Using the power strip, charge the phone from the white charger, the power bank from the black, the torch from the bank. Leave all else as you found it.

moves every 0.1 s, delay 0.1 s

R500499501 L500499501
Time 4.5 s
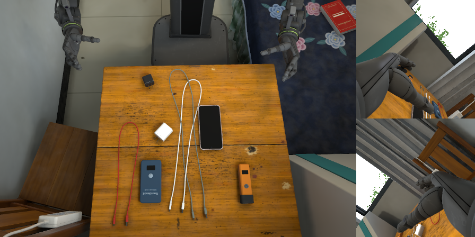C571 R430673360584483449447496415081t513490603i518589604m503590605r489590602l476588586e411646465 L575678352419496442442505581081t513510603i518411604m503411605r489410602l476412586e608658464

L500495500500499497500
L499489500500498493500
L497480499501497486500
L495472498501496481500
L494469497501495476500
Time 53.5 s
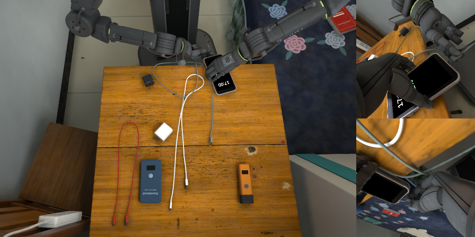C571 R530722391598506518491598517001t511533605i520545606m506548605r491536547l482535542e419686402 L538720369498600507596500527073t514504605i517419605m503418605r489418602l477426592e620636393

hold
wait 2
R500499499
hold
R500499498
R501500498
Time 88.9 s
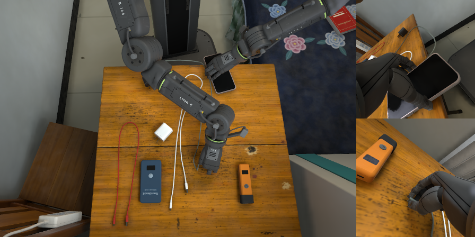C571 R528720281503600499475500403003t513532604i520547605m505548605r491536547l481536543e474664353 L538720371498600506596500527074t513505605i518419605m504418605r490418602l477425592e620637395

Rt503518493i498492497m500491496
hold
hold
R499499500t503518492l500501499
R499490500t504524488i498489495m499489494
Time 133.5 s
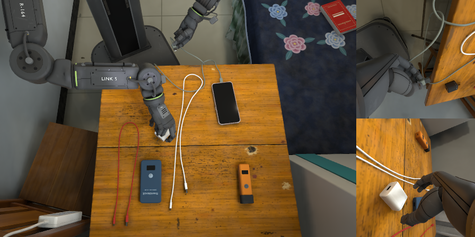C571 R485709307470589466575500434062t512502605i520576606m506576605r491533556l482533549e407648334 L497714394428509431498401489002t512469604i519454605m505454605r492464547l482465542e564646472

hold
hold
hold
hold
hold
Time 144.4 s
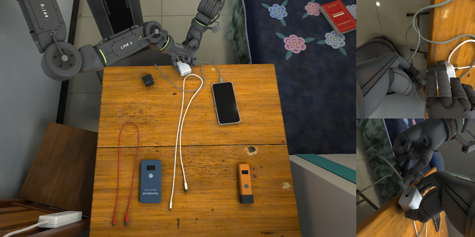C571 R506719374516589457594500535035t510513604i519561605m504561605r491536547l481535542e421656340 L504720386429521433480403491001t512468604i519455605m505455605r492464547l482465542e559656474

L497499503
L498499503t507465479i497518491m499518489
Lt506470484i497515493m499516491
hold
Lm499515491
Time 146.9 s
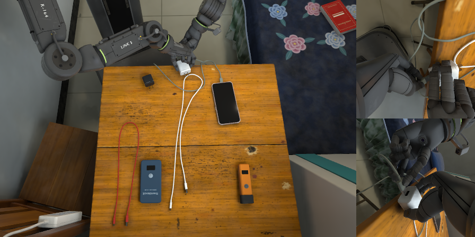C571 R506719374516589458593500536035t512513604i519561605m504561605r491536547l481535542e421656340 L502720387427515434492401486001t515469604i519454605m504457604r492464547l482465542e559656473

L499500501498501502500
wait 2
Rt505544481
hold
L499500500499500499500
L499500500497499497500
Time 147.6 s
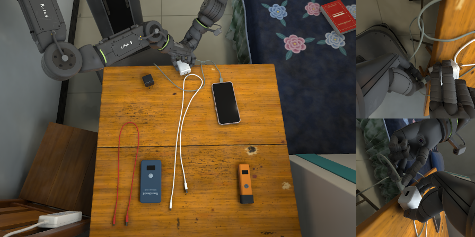C571 R506719374516589458593500536035t512513604i519561605m504561605r491536547l481535542e421656340 L502720387425512434495401488001t515469604i519454605m504457604r492464547l482465542e559656473

L499500500495499495500
L499500500493499494500
L499500500493499493500
L499500500493499494500
L498500500495499495500
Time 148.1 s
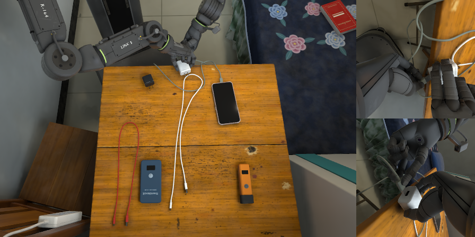C571 R506719374516589458593500536035t512513604i519561605m504561605r491536547l481535542e421656340 L502721387427512433489401495001t515469604i519454605m504457604r492464547l482465542e559656475

hold
hold
hold
hold
hold
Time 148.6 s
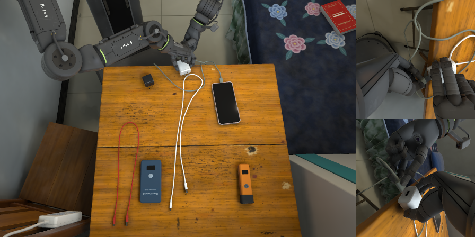C571 R506719374516589458593500536035t512513604i519561605m504561605r491536547l481535542e421656340 L502721387428512432484401499001t515469604i519454605m504457604r492464547l482465542e557657476

Rt504544482 L500499501
hold
L500498501
hold
hold
hold
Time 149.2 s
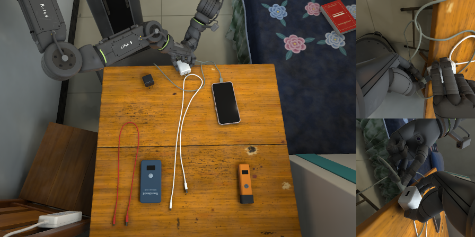C571 R506719374516589458593500535035t511513604i519561605m504561605r491536547l481535542e421656340 L502720387428512432485401499001t515469604i519454605m504457604r492464547l482465542e558657476

L499498500
L499498499
L500498498
L500499498
L500500498
L500500497
L500499497
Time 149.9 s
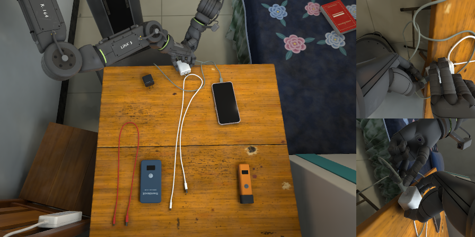C571 R506719374516589458593500535035t511513604i519561605m504561605r491536547l481535542e421656340 L502720386428512432485401499001t515469604i519454605m504457604r492464547l482465542e558657476

L500499497
hold
L500500498
Lt504465480i496519491m500516490
L500499499t505462476i496521489m500518488
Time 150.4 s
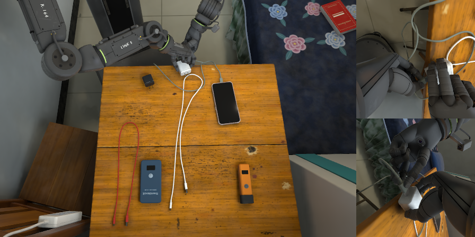C571 R506719374516589458593500535035t510513604i519561605m504561605r491536547l481535542e421656340 L502720386428512432485401499001t514469604i519454605m504457604r492464547l482465542e558657475

L500499499t505459472i495523488m499519487
hold
hold
Li495523487
L499499499
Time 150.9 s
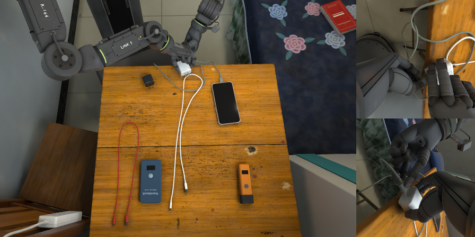C571 R506719374516589457594500535035t510513604i518561605m504561605r491536547l481535542e421656340 L503720385428512432485401499001t515469604i520454606m505457604r492464547l482465542e558657475

R498500502 L499499498500499500500
R498500503t508544482 L498499497500498500500
R497501504 L498499496500496500500
L498499496499496500500
R497501504501500500500 L498499496499496500500
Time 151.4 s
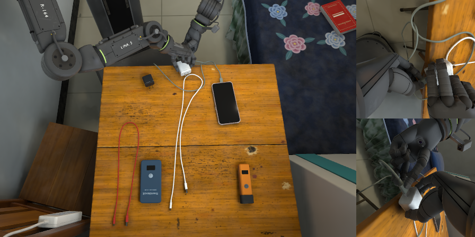C571 R506719374516589457594500535035t510513604i518561605m504561605r491536547l481535542e421656340 L502720385429512431485401498001t514469604i520454605m505457604r492464547l482465542e557658476

L499499496
R498501504
hold
hold
R498501504 L499499497500499500500
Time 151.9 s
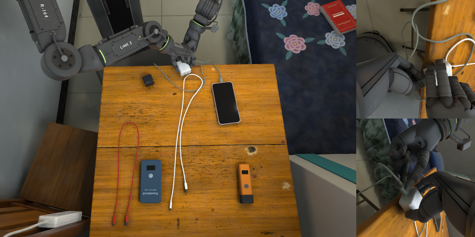C571 R505720374516589458594500535035t509513604i518560605m504561605r491536547l481535542e420656340 L502720384431512429485401498001t514469604i520454605m505457604r492464547l482465542e556659476

R497501505 L499498496500498500500
R497501506 L499498495
Rt511544482m501476488 L500498494500497500500
R497501507 L500499494
L500499494t507459472i495522488m498520487
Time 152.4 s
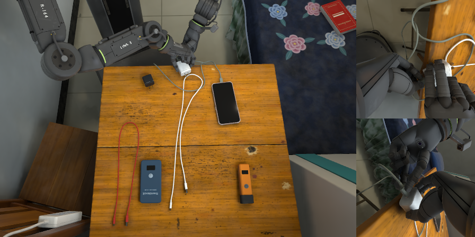C571 R505720374516589458594500535035t508513604i518560605m506561605r491536547l481535542e420656341 L502720384432512427485401498001t514469604i520455605m505456604r492464547l482465542e555660477

R496502507t514545482i498482494m494478490 L500499494499498499500
hold
Rt517545481m497477489 L500498495
Lt509459471i495521488m498521485
Rt511545482i500480493m499479491
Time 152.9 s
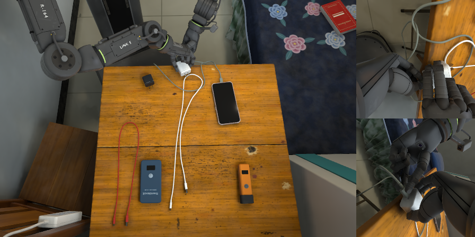C571 R505720374516589457594500535035t506512604i518559605m505560604r491536547l481535542e420656341 L502721383434512426484401497001t513469604i520455605m505456605r492464547l482465542e554661477

hold
hold
R498501505 L500498497
R498501504 L499498498
R499501503 L499498499e497503502
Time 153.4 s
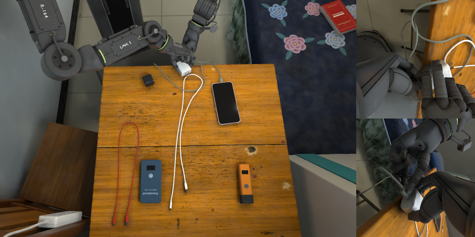C571 R505720375516589458594499535034t503513603i520558605m505561605r491536547l481535542e420656341 L502720383434512426485401498001t513469604i520455605m505456605r492464547l482465542e554661477

R499501502 L498498500e496504503
Le497503503
R499501502 L498499500500499500500
L497499499500497500500e490508506
L496499499500494500500e484513511
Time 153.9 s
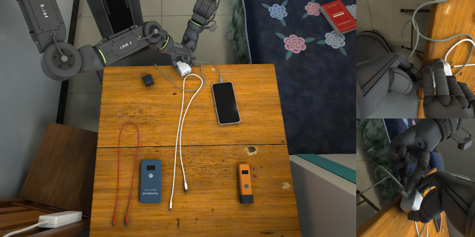C571 R505720374516589458594500535035t504512604i520558605m505561605r491536547l481535542e420656341 L501720384434512426484401498001t515469604i520454605m505457604r492464547l482465542e553662479

L495499498500491500500e477518515
L495499498500490500500t505459472i494523488m498520487e475519515
L495499498500491500500e475518514
L496499498500493500500e478515511
R499501503 L498499497e483511507
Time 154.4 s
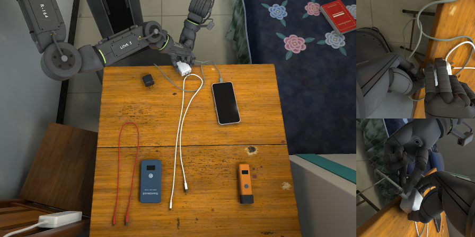C571 R505720374516589458593500536035t503512604i520558605m505561605r491536547l481535542e420656341 L500720383442512420485401496000t515468604i521454606m505457605r492464547l482465542e546668484

R498501504 L499499496e488509503
R497501505t515544482i497481493m500478490 L500499495e491508501
R497501506 L501499494e492508500
L501499494e492507499
R497501507 Le493506499
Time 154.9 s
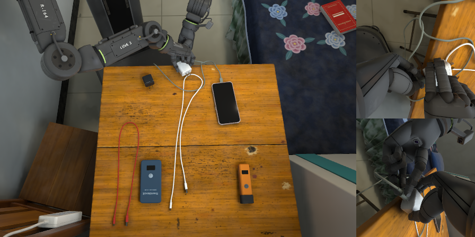C571 R505720374516589458593500536034t502513603i519558605m508561605r491536547l481535542e420656341 L500720383444512418485401495001t515468604i521454606m505457605r492464547l482465542e541671486

Rt519544482m496479491
hold
hold
Rt520544482m498477490
hold
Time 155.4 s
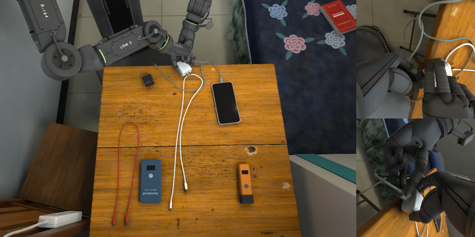C571 R505720375516589458594500535034t501513603i519558605m506561605r491536547l481535542e420656341 L500720383444512418485401495001t514468604i521454606m505456605r492464547l482465542e539672487

hold
hold
R498501505t521545481 L501498496e495505500
R498501504 L501498498e492505502
R499501504 L500499499e491505503
